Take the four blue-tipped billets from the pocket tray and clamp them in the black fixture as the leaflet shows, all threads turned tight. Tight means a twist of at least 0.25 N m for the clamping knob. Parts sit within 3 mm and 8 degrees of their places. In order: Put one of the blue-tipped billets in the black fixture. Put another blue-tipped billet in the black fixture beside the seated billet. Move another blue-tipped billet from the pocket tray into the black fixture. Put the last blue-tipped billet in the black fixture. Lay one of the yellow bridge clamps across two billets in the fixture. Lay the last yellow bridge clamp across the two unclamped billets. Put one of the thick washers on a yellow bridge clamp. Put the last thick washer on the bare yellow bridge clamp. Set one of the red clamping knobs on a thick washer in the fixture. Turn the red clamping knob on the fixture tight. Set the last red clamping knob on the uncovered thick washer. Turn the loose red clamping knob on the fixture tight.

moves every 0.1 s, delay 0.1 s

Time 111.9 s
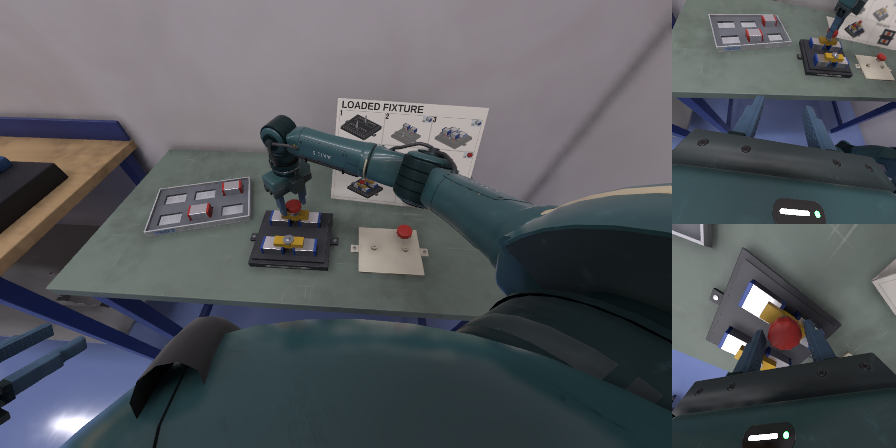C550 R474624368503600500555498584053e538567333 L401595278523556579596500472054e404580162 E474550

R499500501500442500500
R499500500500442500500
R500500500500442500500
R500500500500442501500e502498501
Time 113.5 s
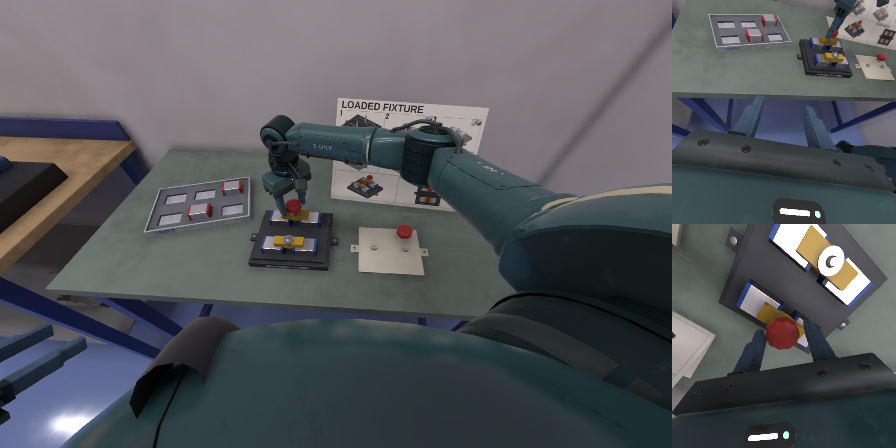C550 R474624368503600500430502428053e539559336 L401595278523556579596500472054e404580162 E474550

R500500500500500500477
hold
R500500500
hold
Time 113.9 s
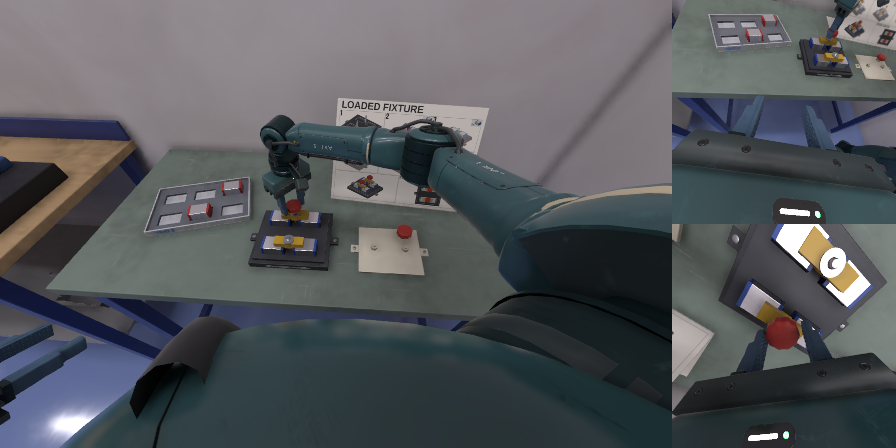C550 R474624368503600500431502428043e539559336 L401595278523556579596500472054e404580162 E474550

hold
hold
R499500499500523500500
R499500499500547500500
R499500499500558500500
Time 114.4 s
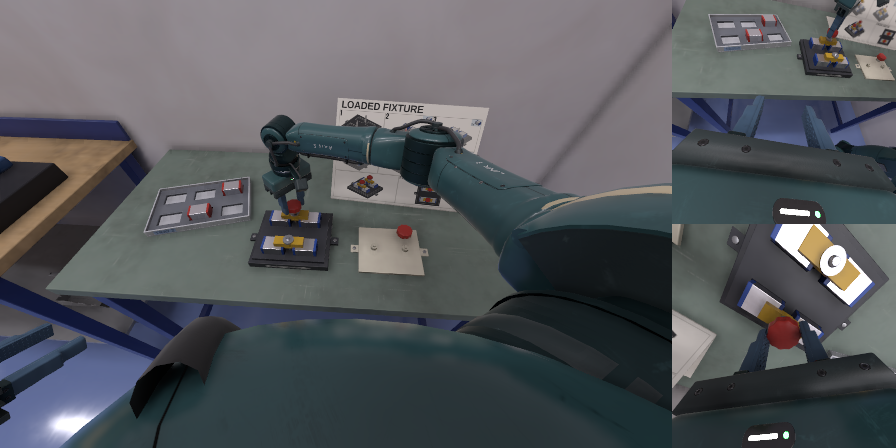C550 R474624368503600500417503444042e539559336 L401595278523556579596500472054e404580162 E474550

R499500499500558500500e500508497
R499500499500558501500
R499500499500559501500
R498500499499559501500
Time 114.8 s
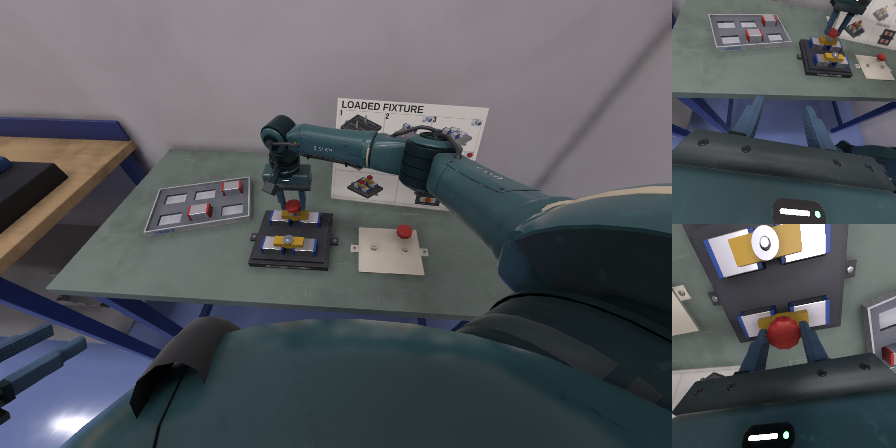C550 R474624368503600500403503523042e539562335 L401595278523556579596500472054e404580162 E474550

R498500499499559501500
R498500499500559501500
R498500499500558501500
R498500499500558501500
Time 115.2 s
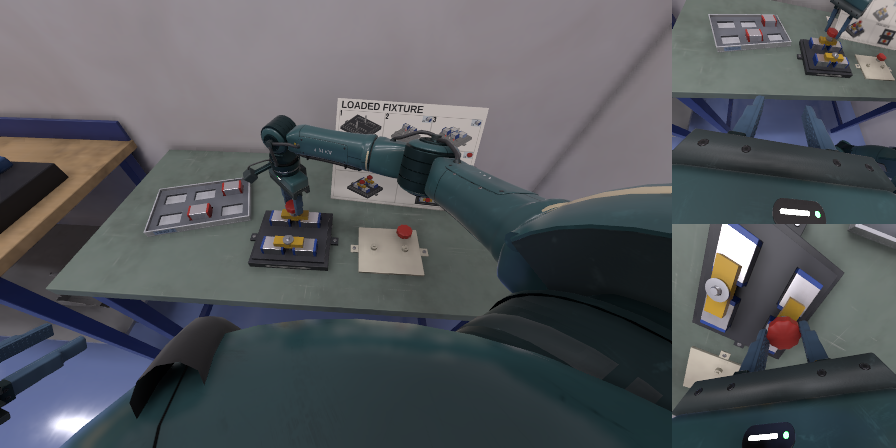C550 R474624368503600500452501588042e538564334 L401595278523556579596500472054e404580162 E474550

R498500499500559501500
R498500499500559501500e497509497
R498500500500558501500
R498500500500558501500
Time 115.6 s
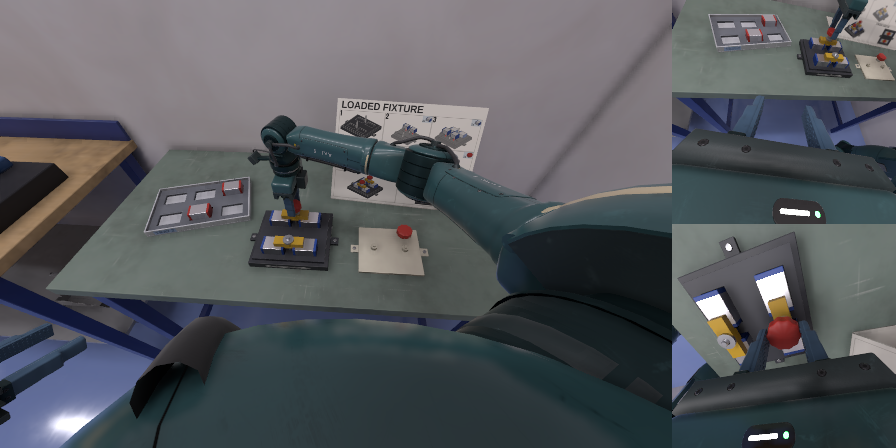C550 R474624368504600500532499595042e538567333 L401595278523556579596500472054e404580162 E474550

R498500500500559501500
R499500500500559501500
R499500500500559501500
R499500500500559501500
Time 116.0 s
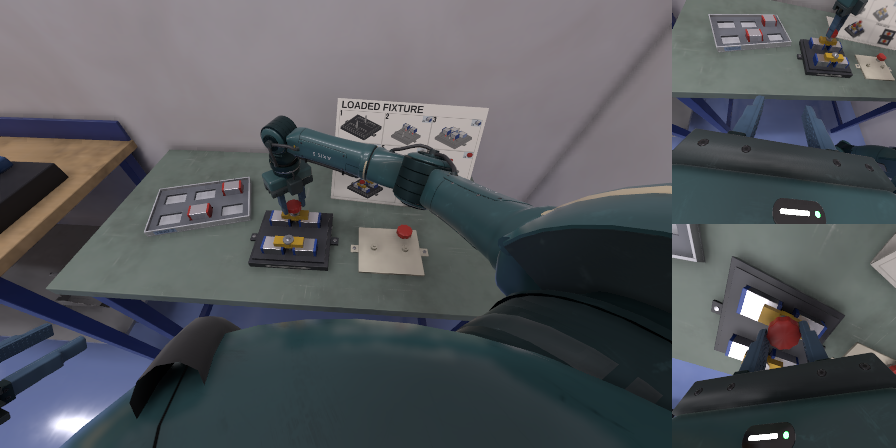C550 R474624368503600500592497540042e537569332 L401595278523556579596500472054e404580162 E474550

R499500501500558501500e496510495
R499500501500558501500
R500500501500558501500
R500500501500558501500
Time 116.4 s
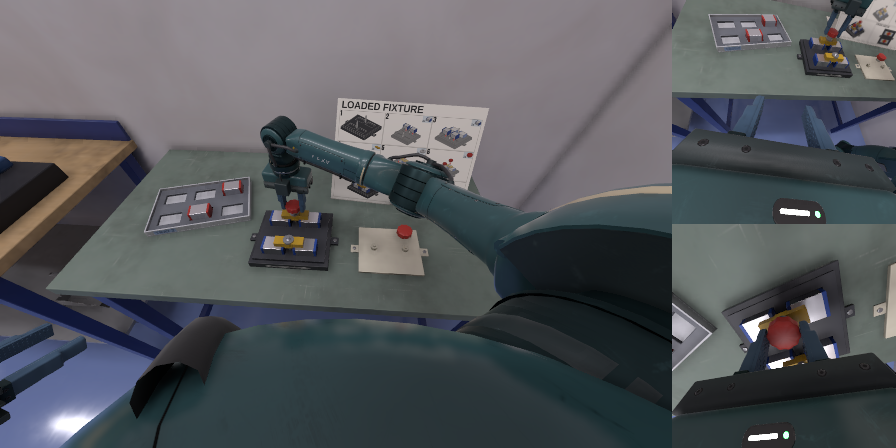C550 R474624368503600500591497459042e536573330 L401595278523556579596500472054e404580162 E474550

R500500501500558501500
R501500501500558500500
R501500500500557500500
R501500500500549500500
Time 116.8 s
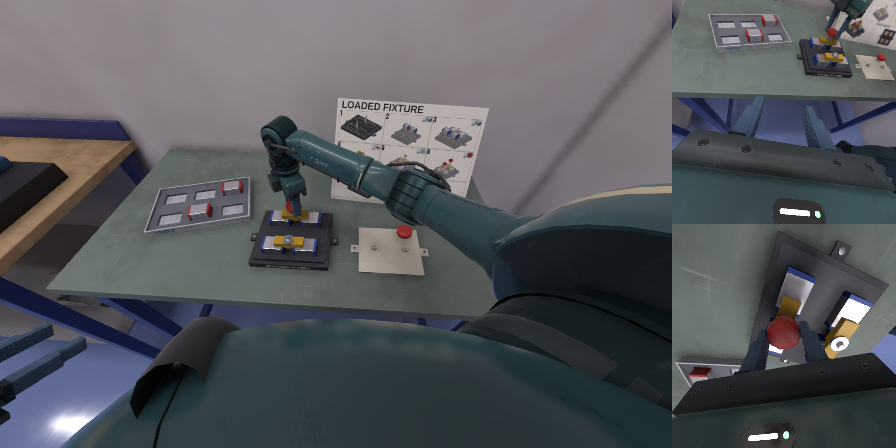C550 R474624368503600500531499405042e535576328 L401595278523556579596500472054e404580162 E474550

R501500500500538500511e496508494
R501500500500522500500
R501500500500509500500
hold
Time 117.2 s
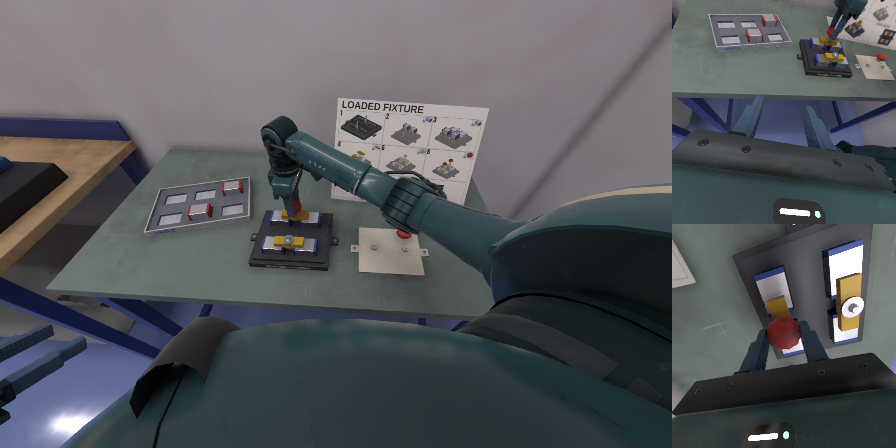C550 R474624368503600500486501401042e533578326 L401595278523556579596500472054e404580162 E474550

hold
hold
R500500500500496500500
R500500500500476500500
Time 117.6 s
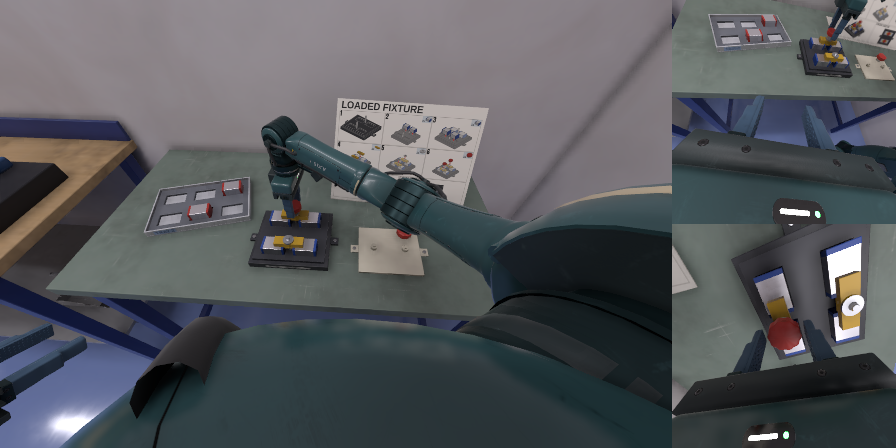C550 R474624368503600500485501401053e533578327 L401595278523556579596500472054e404580162 E474550

R500500500500455500500
R500500500500444500500
R499499500500443500500
R499500499500442500500
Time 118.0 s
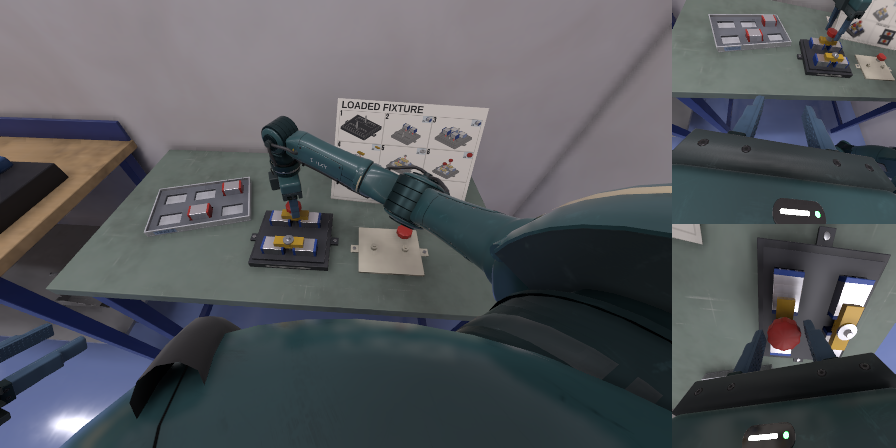C550 R474624368503600500546498411053e535575329 L401595278523556579596500472054e404580162 E474550

R500500500500442500500
R500500500500442500500
R499499500500442501500
R500500500500442501500
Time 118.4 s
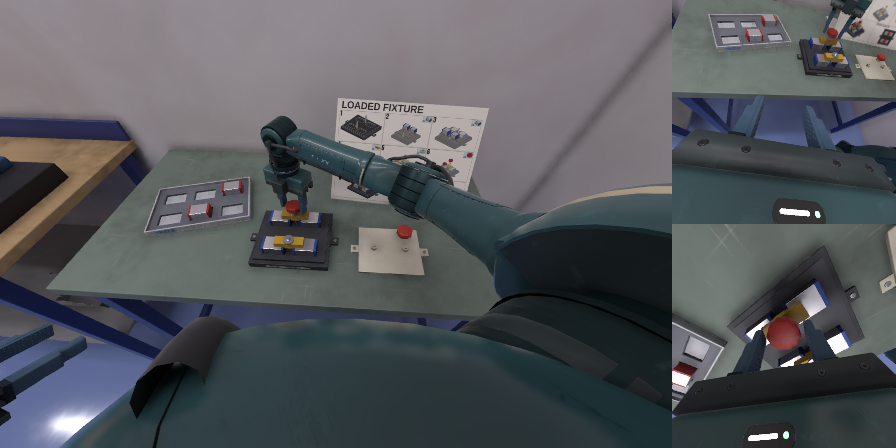C550 R474624368503600500597497474053e537571331 L401595278523556579596500472054e404580162 E474550

R500500500501442500500
R500499500501442500500
R499499500500442500500e501496502
R500499500500442500500
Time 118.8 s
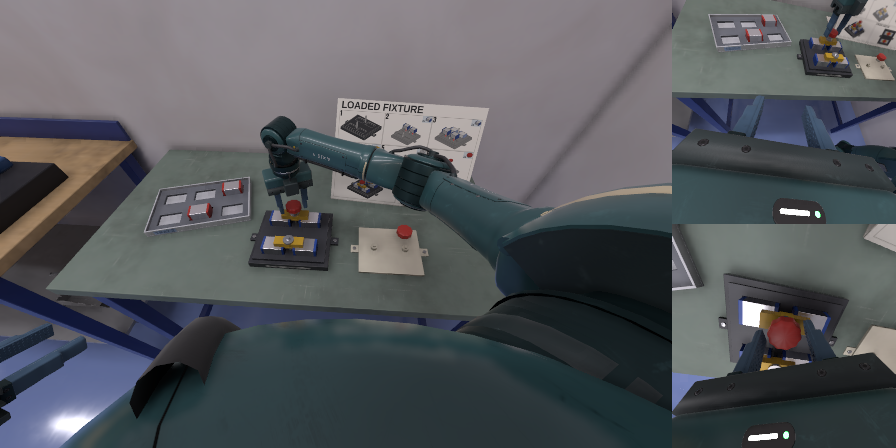C550 R474624368503600500584497554053e538568333 L401595278523556579596500472054e404580162 E474550

R500500499500442500500
R500500500500442500500
R500500500500442500500
R500500500500442500500
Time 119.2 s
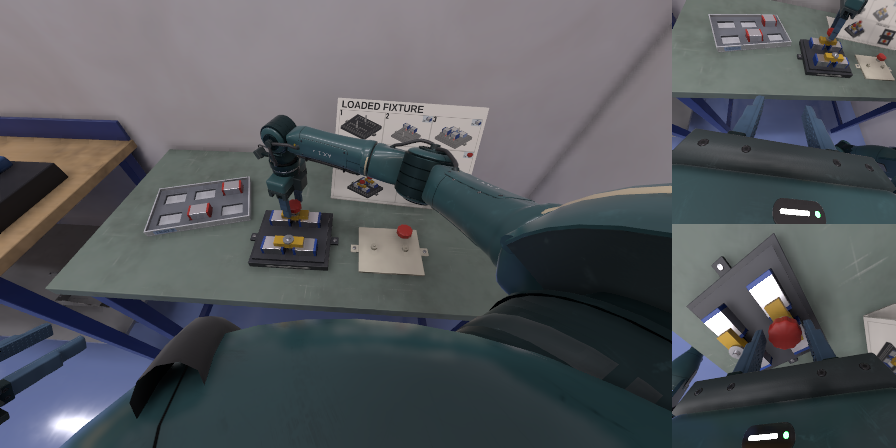C550 R474624368503600500517500599053e538565334 L401595278523556579596500472054e404580162 E474550

R500500500500442500500
R499500500500442500500
R499500500500442500500
R500500500500442500500
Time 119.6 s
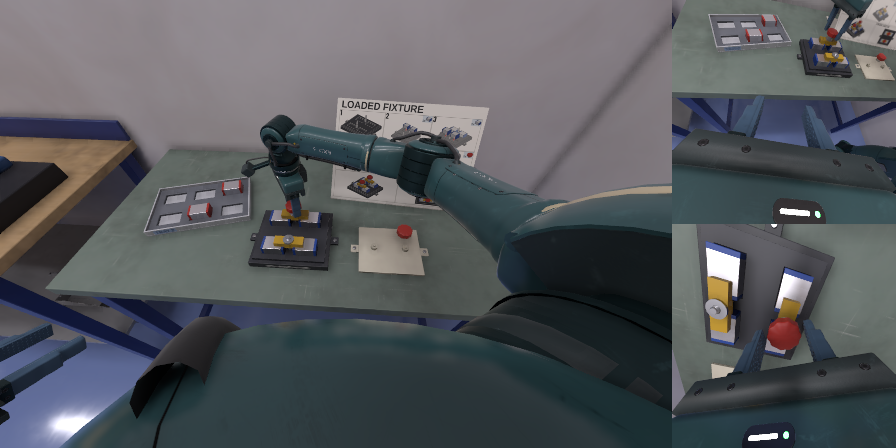C550 R474624368503600500439502579053e538563335 L401595278523556579596500472054e404580162 E474550

R500499500500442500500
R500500500500442500500
R500500500500442500500
R500500500500442500500
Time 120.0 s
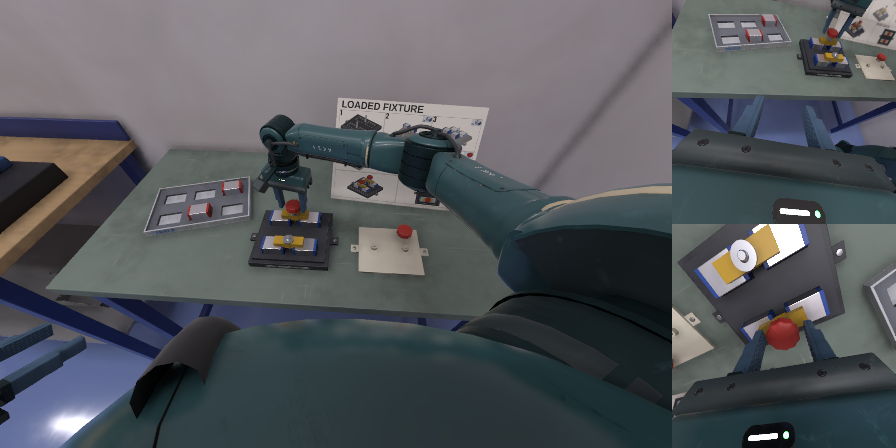C550 R474624368503600500400503508053e538560335 L401595278523556579596500472054e404580162 E474550

R500500500500443500500
R500500500500451501500
R500500501500462500500
R500499500500479500500
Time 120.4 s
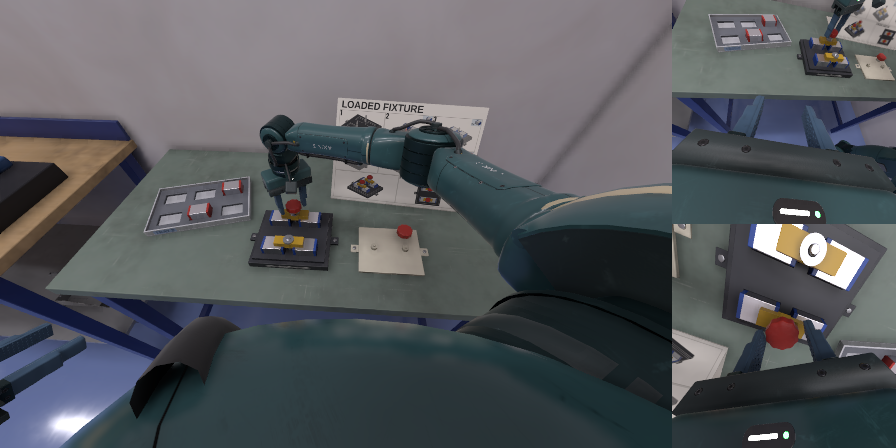C550 R474624368503600500422502438053e539559336 L401595278523556579596500472054e404580162 E474550

R500499500500492500500
hold
R500501500500500500477
hold
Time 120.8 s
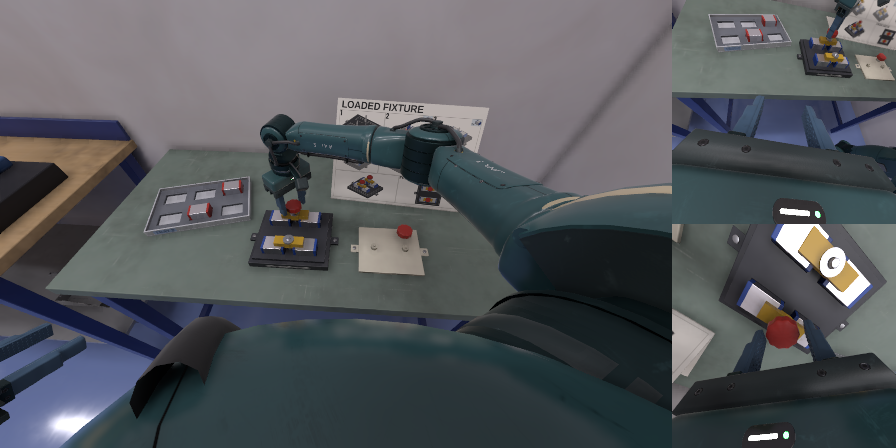C550 R474624368503600500430502428053e539558336 L401595278523556579596500472054e404580162 E474550

hold
hold
hold
hold
R499500499500523500500
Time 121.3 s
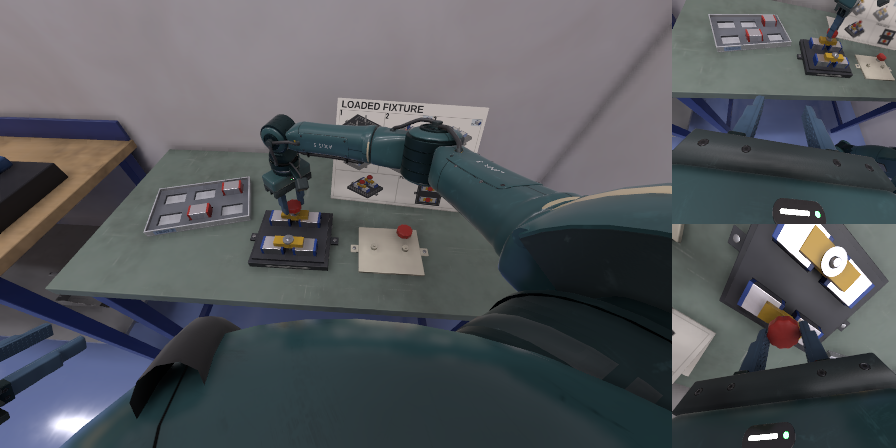C550 R474624368503600500430502428042e539558336 L401595278523556579596500472054e403580162 E474550

R499500499500546500500e499507498
R499500499500558500500
R499500499500559500500
R499500499500559500500
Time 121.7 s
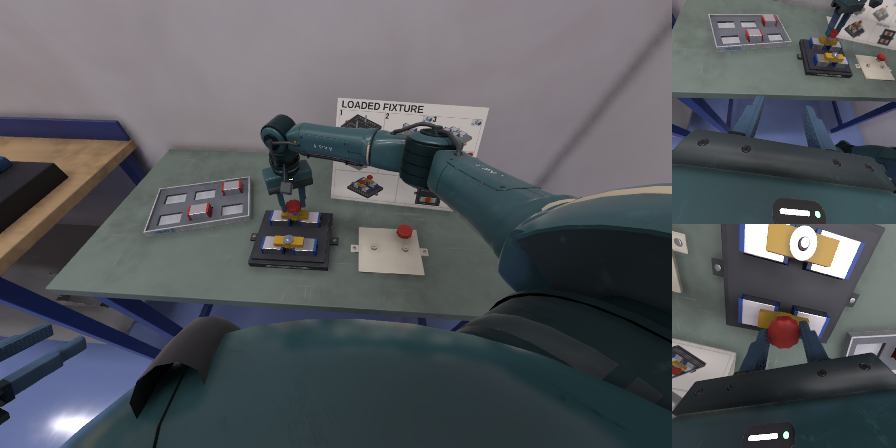C550 R474624368503600500402503482042e539561335 L401595278523556579596500472054e403580162 E474550

R499500499500559500500
R498500499499559501500
R498500499499558501500
R498500499500558501500
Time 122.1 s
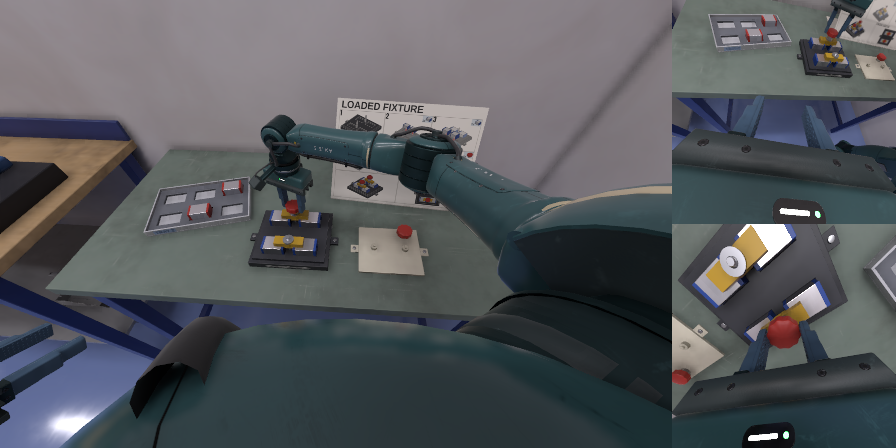C550 R474624368503600500421502561042e539562335 L401595278523556579596500472054e403580162 E474550

R498500499500559500500
R498500499500559500500e498509496
R498500499500559501500
R498500499500559501500
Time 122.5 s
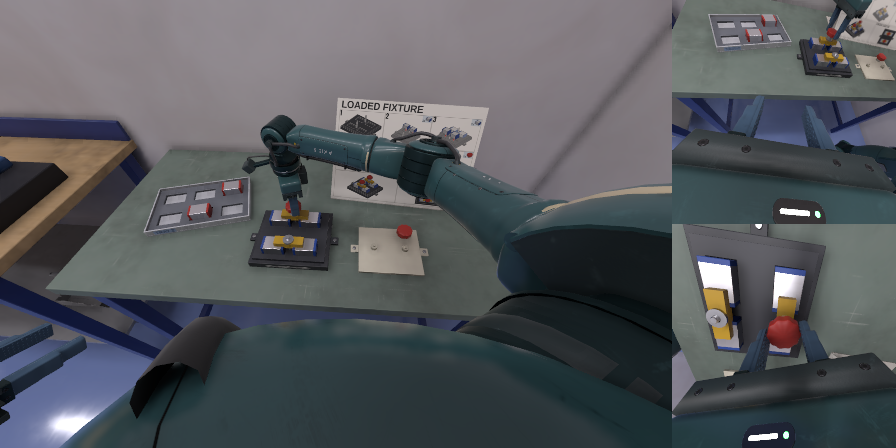C550 R474624368504600500491500600042e538565334 L401595278523556579596500472054e404580162 E474550

R498500500500559501500
R498500500500559501500
R498500500500559501500
R498500500500559501500
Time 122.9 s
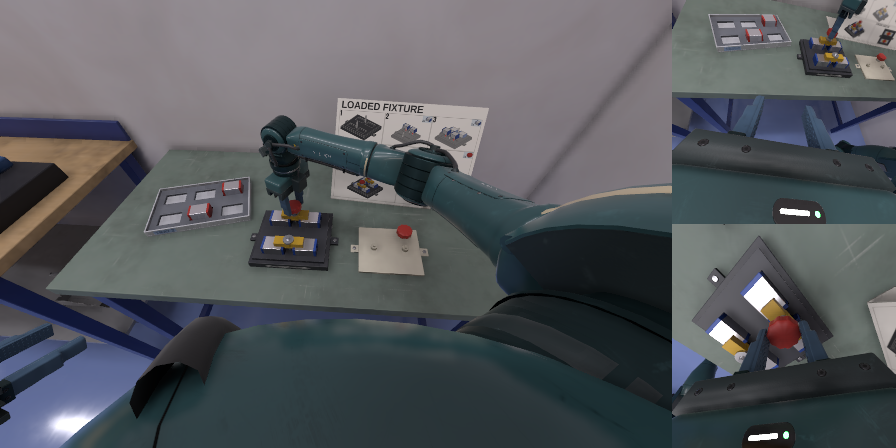C550 R474624368504600500568497573042e538568333 L401595278523556579596500472054e404580162 E474550

R499500500500559501500
R499500501500559501500
R499500501500558501500e497510495
R499500501500558501500
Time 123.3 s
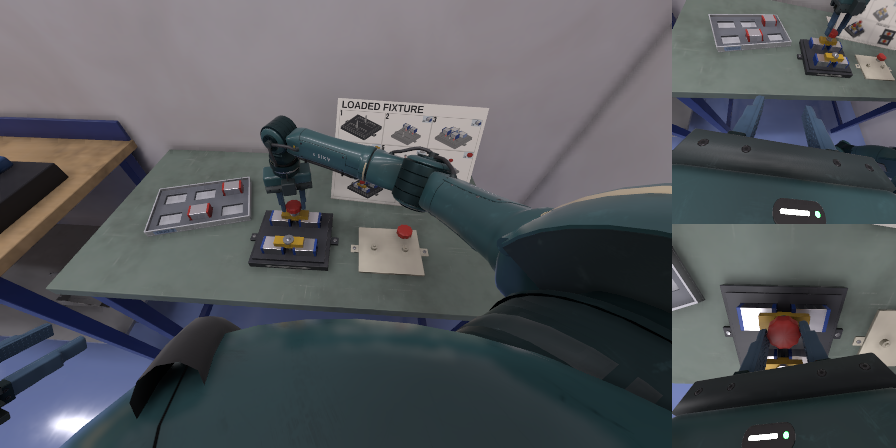C550 R474624368504600500600496498042e537571331 L401595278523556579596500472054e404580162 E474550

R500500501500558501500
R500500501500558501500
R500500501500558501500
R501500501500558501500
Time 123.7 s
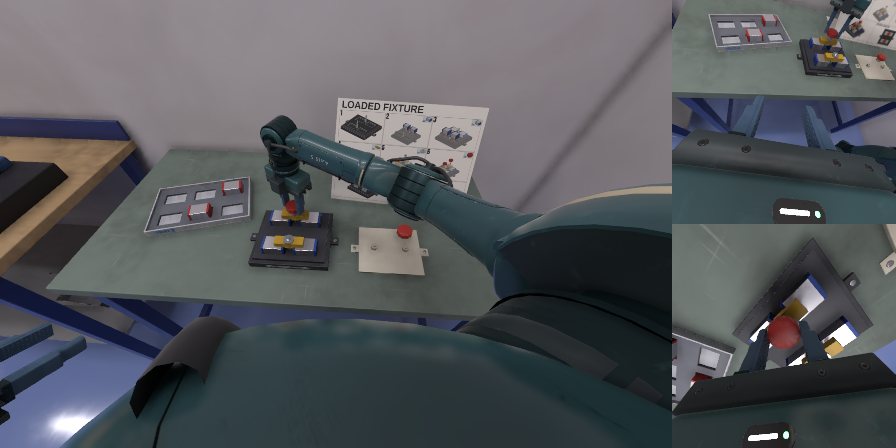C550 R474624368503600500566498425042e535574329 L401595278523556579596500472054e404580162 E474550

R501500501500557500500
R501500500500549500500
R501500500500538500511e496508494
R501500500500522500500
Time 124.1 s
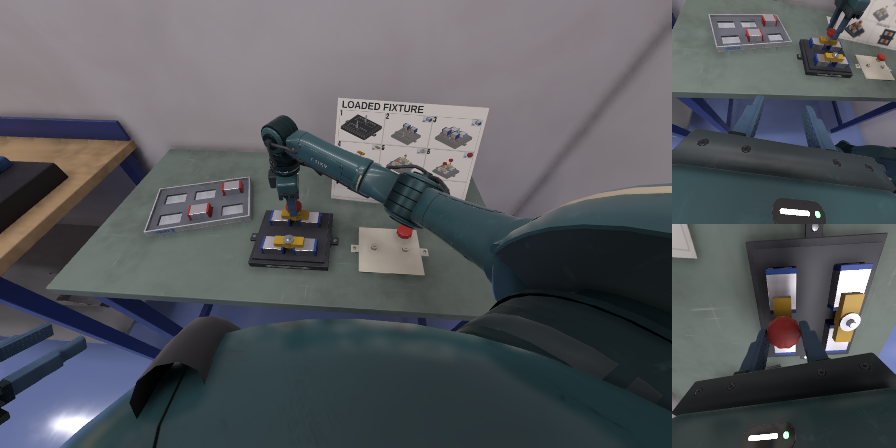C550 R474624368502600500498500400042e534577327 L401595278523556579596500472054e404580162 E474550

hold
hold
R500501499500496500500
R500500500500477500500
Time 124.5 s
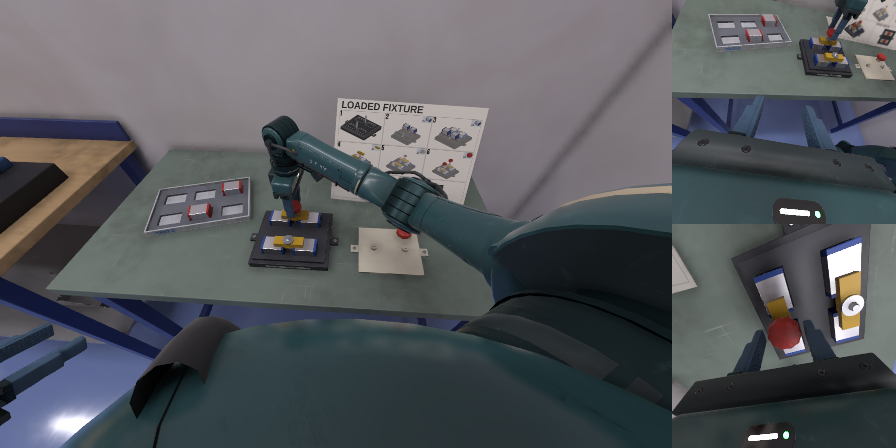C550 R474624368502600500486500401053e534578327 L401595278523556579596500472054e404580162 E474550

R500500500500456500500
R500499501500444500500
R500500500501442500500
R500500500501442500500
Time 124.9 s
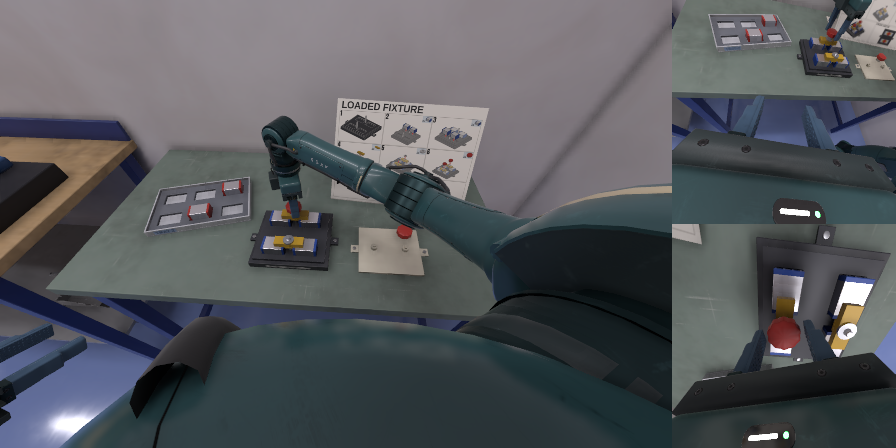C550 R474624368503600500546498411053e536574329 L401595278523556579596500472054e404580162 E474550

R499499500500442500500
R499499500500442500500
R500500500500442500500
R500500500500442500500
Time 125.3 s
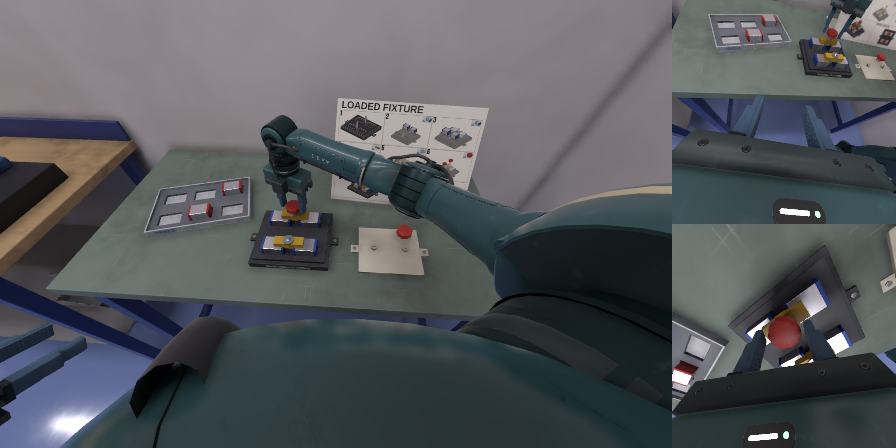C550 R474624368503600500597497474053e537571331 L401595278523556579596500472054e404580162 E474550

R500499500501442500500
R500500500501442500500
R500500500500442500500
R499500500500442500500e501496502
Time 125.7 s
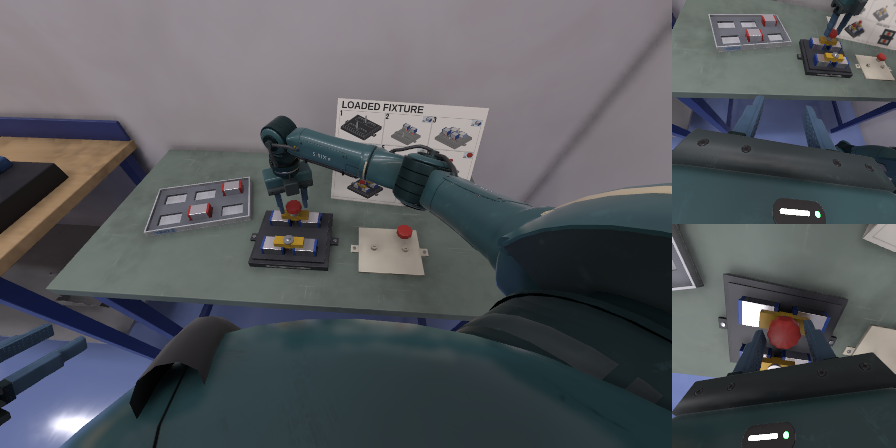C550 R474625368503600500584497554053e538567333 L401595278523556579596500472054e404580162 E474550

R500500500500442500500
R500500500500442500500
R500499500500442500500
R500500499500442500500
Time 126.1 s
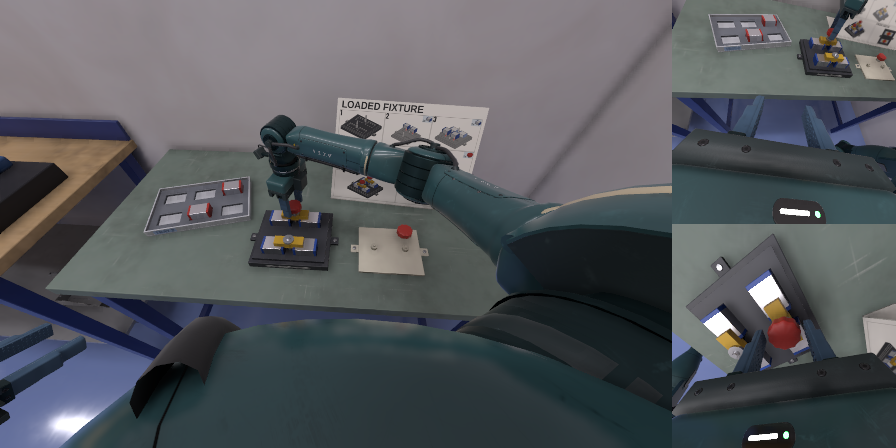C550 R474624368503600500517499599053e538565334 L401595278523556579596500472054e404580162 E474550

R499499500500442500500
R499500500500442500500
R499500500500442500500
R500500500500442500500
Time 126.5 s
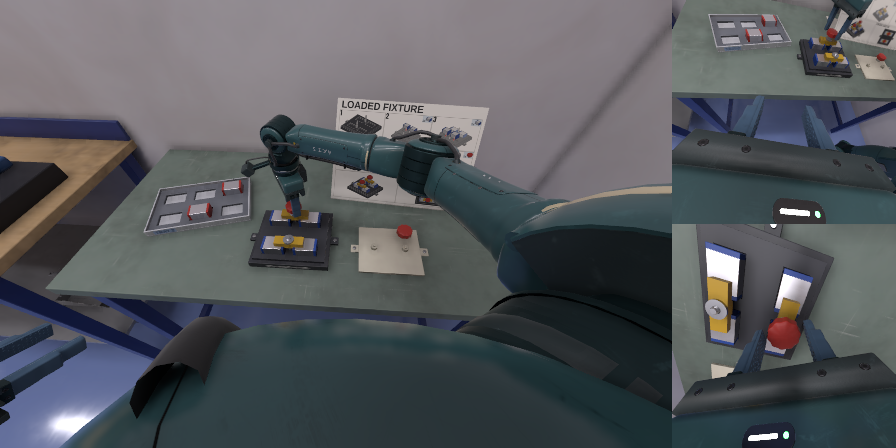C550 R474624368503600500438502579053e538562335 L401595278523556579596500472054e404580162 E474550

R500500500500442500500
R500500500500442500500
R500500500500442500500
R500499500500442500500
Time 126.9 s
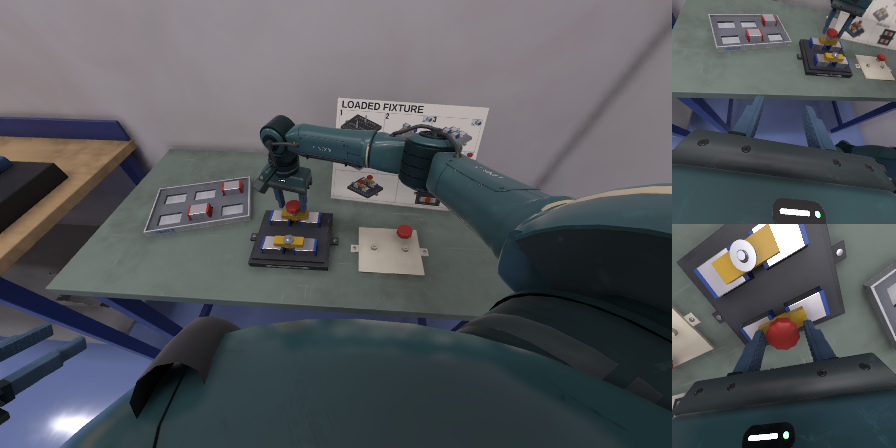C550 R474624368503600500400503508053e538560336 L401595278523556579596500472054e404580162 E474550

R500500500500443500500
R500500500500451500500
R501500500500462500500
R500500500500478500500
